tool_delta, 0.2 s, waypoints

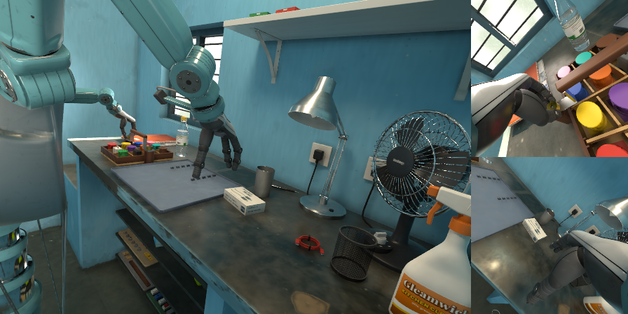R -23 171 525, 0 100 0, 61 0 80, 96, tips 15 -12 123, 21 106 124, 4 106 125. L -536 293 1261, 0 100 0, -56 0 -83, 15, tips 19 -33 124, 22 -65 126, 4 -62 124. Base. Camera 376, 3 25 97, 99 -13 0

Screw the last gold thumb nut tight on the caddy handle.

R500500500 L500499500500500505485t498468485i498525490m501509496 B500500500
